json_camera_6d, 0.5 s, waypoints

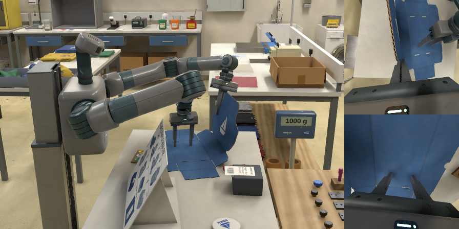R 52 141 2048, -2 86 51, -99 7 -15, 67. L 230 -8 2101, -21 98 5, -95 -19 -24, 2. Base. Camera 1617, -2 -95 -33
{"right": {"position": [0.052, 0.141, 2.048], "rotation": [0.162, 0.505, -0.848, -0.987, 0.069, -0.147], "gripper": 0.067}, "left": {"position": [0.230, -0.008, 2.101], "rotation": [0.221, 0.102, -0.970, -0.952, -0.193, -0.238], "gripper": 0.002}, "base": [0.000, 0.000, 0.000]}

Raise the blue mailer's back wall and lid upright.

{"right": {"position": [0.053, 0.154, 2.053], "rotation": [0.157, 0.508, -0.847, -0.987, 0.065, -0.144], "gripper": 0.068}, "left": {"position": [0.143, -0.043, 2.074], "rotation": [0.169, 0.098, -0.981, -0.986, 0.018, -0.168], "gripper": 0.000}, "base": [0.000, 0.000, 0.000]}
